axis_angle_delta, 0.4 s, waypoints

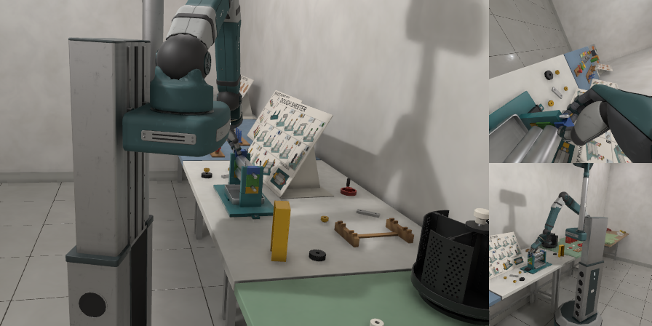R 132 563 1006, 37 15 -92, -36 93 0, 18, tips 16 30 124, 22 63 125, 5 63 125. Base. Camera 288 -998 1389, -8 96 -26, 99 10 6

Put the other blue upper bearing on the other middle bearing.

position: 0.0 -0.1 -0.2; rotation: 0.10 0.70 0.71 0.1; gripper: 1.7; thumb: 0.0 -0.1 0.0; index: 0.0 0.1 0.0; middle: 0.0 0.1 0.0
base: 0.0 0.0 0.0
